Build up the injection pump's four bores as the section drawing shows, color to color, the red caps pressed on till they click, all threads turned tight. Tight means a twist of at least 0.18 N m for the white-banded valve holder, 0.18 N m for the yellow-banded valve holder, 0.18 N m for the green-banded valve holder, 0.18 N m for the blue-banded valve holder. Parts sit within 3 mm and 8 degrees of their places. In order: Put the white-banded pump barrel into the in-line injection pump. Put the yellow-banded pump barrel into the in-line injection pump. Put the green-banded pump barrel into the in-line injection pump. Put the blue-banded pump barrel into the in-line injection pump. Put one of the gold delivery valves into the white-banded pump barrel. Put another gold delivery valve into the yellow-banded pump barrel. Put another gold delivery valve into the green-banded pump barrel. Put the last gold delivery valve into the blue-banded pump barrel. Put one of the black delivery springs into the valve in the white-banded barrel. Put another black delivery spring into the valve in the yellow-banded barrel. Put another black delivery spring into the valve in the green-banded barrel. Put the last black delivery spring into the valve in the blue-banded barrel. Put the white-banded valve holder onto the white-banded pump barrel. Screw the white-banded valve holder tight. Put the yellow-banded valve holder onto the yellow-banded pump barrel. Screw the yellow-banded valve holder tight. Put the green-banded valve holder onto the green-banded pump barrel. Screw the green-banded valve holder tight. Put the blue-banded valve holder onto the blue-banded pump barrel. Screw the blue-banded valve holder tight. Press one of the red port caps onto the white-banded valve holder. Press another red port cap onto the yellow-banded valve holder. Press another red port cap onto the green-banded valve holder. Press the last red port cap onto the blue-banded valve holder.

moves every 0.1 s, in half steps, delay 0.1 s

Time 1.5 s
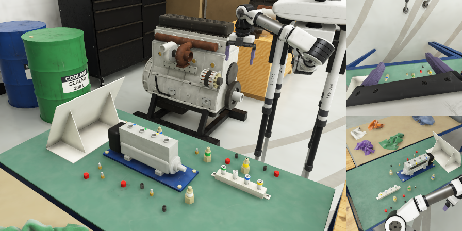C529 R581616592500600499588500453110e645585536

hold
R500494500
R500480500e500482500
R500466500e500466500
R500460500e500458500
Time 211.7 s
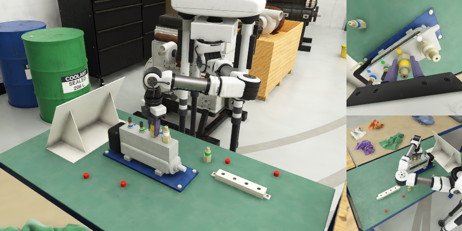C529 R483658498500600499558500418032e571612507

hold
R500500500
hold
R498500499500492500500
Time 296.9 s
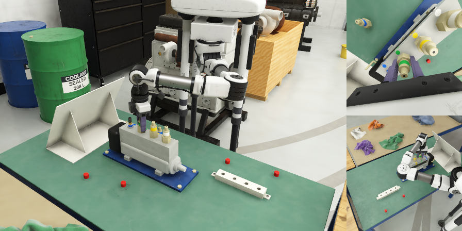C529 R470659507500600500527500404032e558612504

hold
hold
R500500500500500500500
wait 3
R500500500500500500512
hold
hold
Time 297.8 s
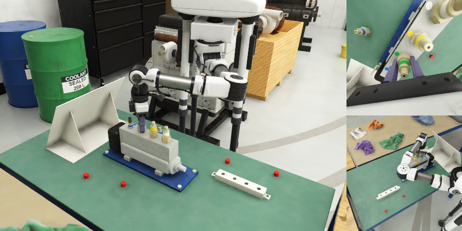C529 R470659507500600500523499403032e558612504

hold
hold
hold
R500500500500484500500
R502500501500444500500
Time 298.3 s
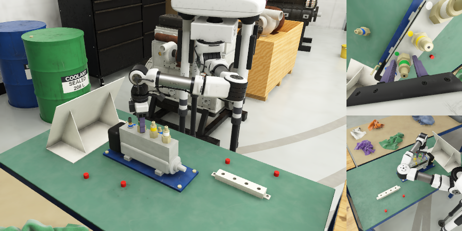C529 R470659507500600500524499403044e558612504

R502500501500408500500
R500500500500396500500
R500500500500394500500
R500500500500392500500
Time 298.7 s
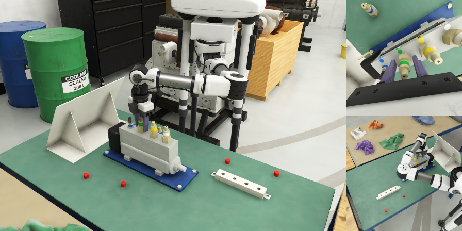C529 R470659507500600500579500439044e559610505

R500500500500392500500
R500500500500394500500e502494501
R500500500500394500500
R500500500500394500500
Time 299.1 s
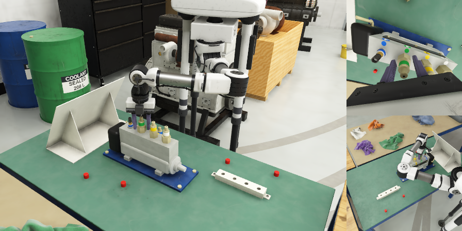C529 R470659507500600500599500515044e559607505

R500500500500394500500
R500500500500394500500
R500500500500392500500
R500500500500392500500e502492501
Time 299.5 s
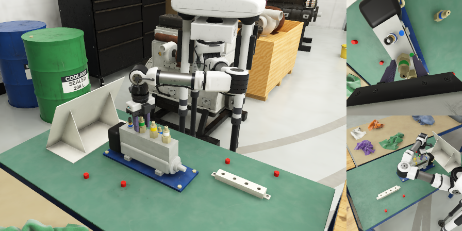C529 R470659507500600500558500581044e559604505

R500500500500394500500
R500500500500394500500
R500500500500394500500
R500500500500394500500
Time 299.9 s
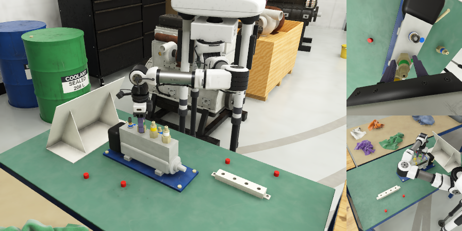C529 R470659507500600500481500598044e559601506

R500500500500394500500
R500500500500392500500
R500500500500392500500
R500500500500394500500
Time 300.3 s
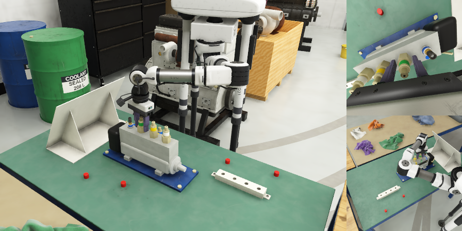C529 R470659507500600500416500554044e559597506

R500500500500394500500
R499500502500394500500e498484504
R500500500500394500500
R500500500500394500500
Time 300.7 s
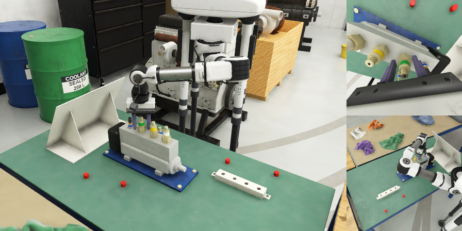C529 R470659507500600500403500477044e559593507

R500498500500410500500
R500498500500450500500
hold
hold
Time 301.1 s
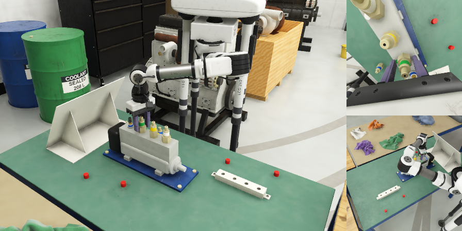C529 R470659507500600500427499432044e559589508

R500500500500502500460
R500500500500500500460
R500500500500500500460
hold
R500500500500500500465
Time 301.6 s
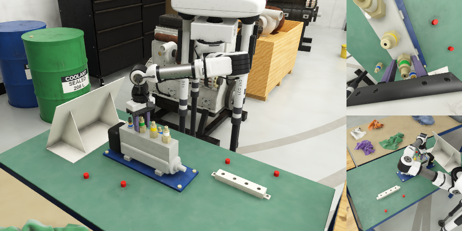C529 R470659507500600499427499432032e559589508

hold
R502500501501518498500
R502500501501558498500
R502500501500592500500
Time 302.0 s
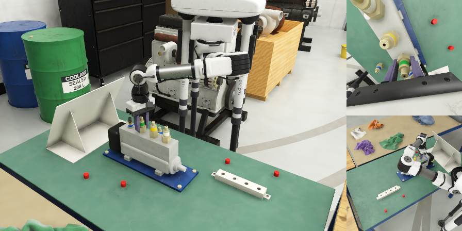C529 R470659507500600500420500440032e559591508

R501500503500606500500
R501500503500608500500
R501500503500608500500e501528494
R502500501500608500500
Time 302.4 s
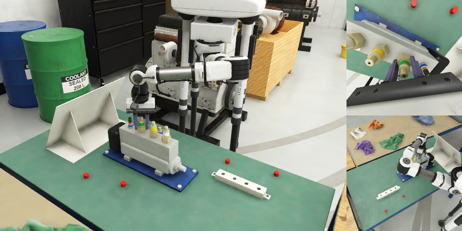C529 R470659507500600500401500514032e559596507

R502500501500608500500
R502500501500608500500
R501500503500608500500
R501500503500608500500
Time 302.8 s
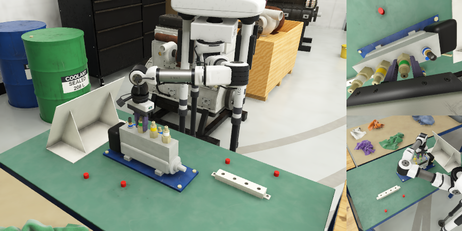C529 R470659507500600500442500581032e559600506

R502500501500608500500
R502502501500608500500
R502502501500608500500e502524496
R502502501502608501500
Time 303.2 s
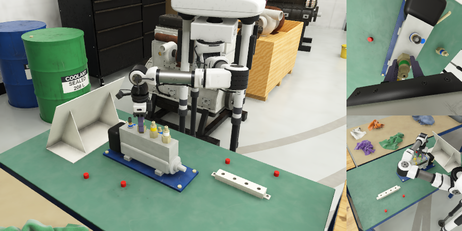C529 R470659507500600500518500598032e559604505

R502502501502608501500
R502502501500608500500
R502502501500608500500
R502502501500606500500
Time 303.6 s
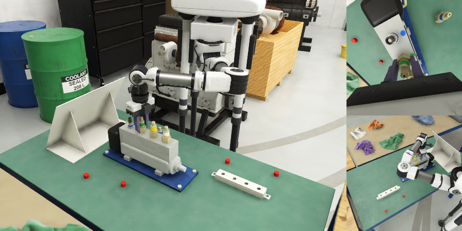C529 R470659507500600500584500555032e559607505

R502502501500606500500
R502502501502608501500
R502502501502608501500e503518499
R502502501500608500500
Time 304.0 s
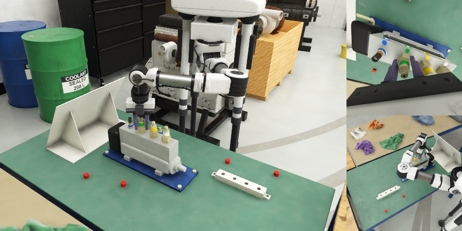C529 R470659507500600500598500478032e559609505

R502502501500608500500
R502502501502608501500
R502502501502608501500
R501502503500592500500
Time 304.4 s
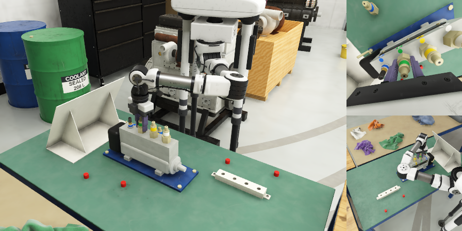C529 R470659507500600500552500414032e558611504

R501502503500550500500
hold
R501502503502502501500
hold
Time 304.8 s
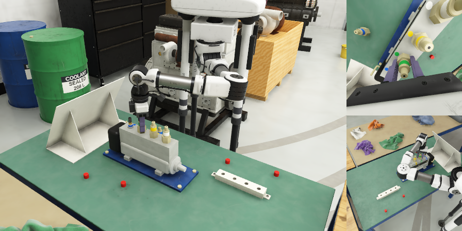C529 R470659507500600500522500402032e558611504

hold
R500500500500500500500
hold
hold
hold
R500500500500500500512
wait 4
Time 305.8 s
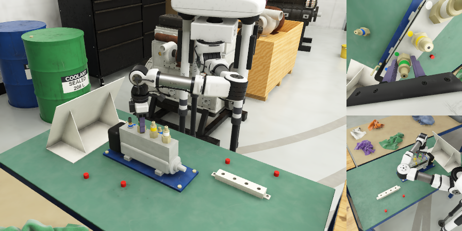C529 R470659507500600500522500402044e558611504

hold
R500500500500490500500
R500500500500454500500
R501500503500418500500
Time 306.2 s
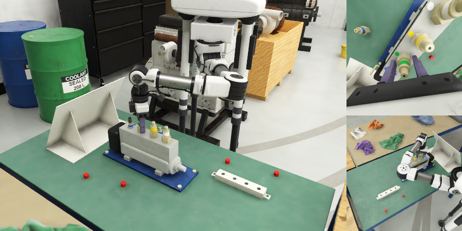C529 R470659507500600500536500407044e558611504

R502500501500402500500
R500500500500400500500
R500502500500398500500
R500502500500398500500
